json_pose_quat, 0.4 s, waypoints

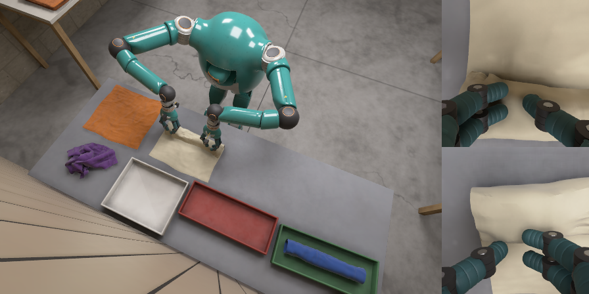R 492 -137 55, 26 0 -97, 0 100 0, 13, tips 0 -16 146, 12 14 146, -12 14 146. L 492 93 55, 25 -1 -97, -1 -100 0, 13, tips 0 16 145, 12 -15 147, -12 -14 146. Base. Camera 929 320 1116, -39 -15 -91, -40 91 2
{"right": {"position": [0.492, -0.137, 0.055], "rotation": [0.129, -0.001, 0.992, 0.001], "gripper": 0.013, "thumb": [0.000, -0.016, 0.146], "index": [0.012, 0.014, 0.146], "middle": [-0.012, 0.014, 0.146]}, "left": {"position": [0.492, 0.093, 0.055], "rotation": [0.002, 0.992, -0.006, 0.128], "gripper": 0.013, "thumb": [0.000, 0.016, 0.145], "index": [0.012, -0.015, 0.147], "middle": [-0.012, -0.014, 0.146]}, "base": [0.000, 0.000, 0.000]}

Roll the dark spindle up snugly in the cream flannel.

{"right": {"position": [0.492, -0.137, 0.051], "thumb": [0.000, -0.016, 0.145], "index": [0.012, 0.016, 0.148]}, "left": {"position": [0.492, 0.093, 0.051], "index": [0.012, -0.014, 0.147], "middle": [-0.012, -0.014, 0.147]}}
